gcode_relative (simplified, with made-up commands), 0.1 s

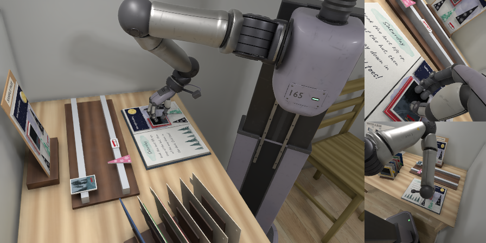R 36 -402 35, 0 0 -100, 68 -73 0, 13, tips 12 27 104, 20 52 106, 5 52 105, -8 34 56. Base. Camera 764 -127 623, -77 -20 -61, -33 94 11

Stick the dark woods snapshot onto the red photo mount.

G91 G1 X0.7 Y-0.7 Z-0.2 A0.0 B0.0 C0.0 S13.2
